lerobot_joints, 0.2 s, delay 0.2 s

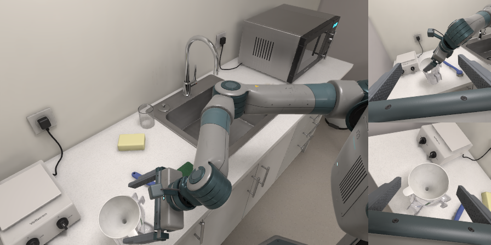R joints 91 -15 -86 85 -137 96 68, 642 262 1112, 73 7 -68, 34 -90 27, 128. L joints -5 54 66 136 -70 78 -7, 402 420 1280, 79 -58 -22, -60 -80 -6, 128. Torso joints 742. Camera 407 529 1703, 25 -71 -66, -94 -33 0
{"right_j1.pos": 90.7, "right_j2.pos": -15.0, "right_j3.pos": -85.5, "right_j4.pos": 84.7, "right_j5.pos": -137.2, "right_j6.pos": 95.7, "right_j7.pos": 67.8, "right_grip.pos": 100, "left_j1.pos": -5.4, "left_j2.pos": 54.1, "left_j3.pos": 66.2, "left_j4.pos": 135.7, "left_j5.pos": -70.0, "left_j6.pos": 77.7, "left_j7.pos": -6.6, "left_grip.pos": 100, "t1.pos": 741.9}

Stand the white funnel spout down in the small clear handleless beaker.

{"right_j1.pos": 89.9, "right_j2.pos": -15.1, "right_j3.pos": -86.4, "right_j4.pos": 82.8, "right_j5.pos": -137.9, "right_j6.pos": 93.8, "right_j7.pos": 67.1, "right_grip.pos": 100, "left_j1.pos": -5.3, "left_j2.pos": 54.2, "left_j3.pos": 66.4, "left_j4.pos": 135.8, "left_j5.pos": -69.9, "left_j6.pos": 77.7, "left_j7.pos": -6.5, "left_grip.pos": 100, "t1.pos": 741.9}
